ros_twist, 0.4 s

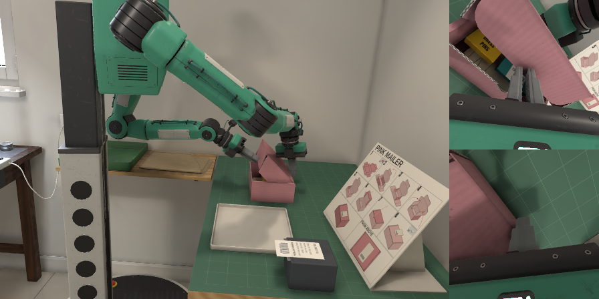R 638 71 76, 20 -5 -98, 82 -53 19, 0. L 485 100 127, 85 -17 -50, 17 -81 56, 7. Base. Camera 134 -1263 577, 16 94 -29, 99 -15 5

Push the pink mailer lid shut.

right_twist: {linear: {x: 0.005, y: 0.001, z: 0.009}, angular: {x: -0.09, y: -0.55, z: 0.03}}
right_gripper: {position: 0.000}
left_twist: {linear: {x: -0.007, y: 0.001, z: -0.049}, angular: {x: -0.01, y: -0.07, z: 0.04}}
left_gripper: {position: 0.008}
cmd_vel: {linear: {x: 0.000, y: 0.000}, angular: {z: 0.000}}
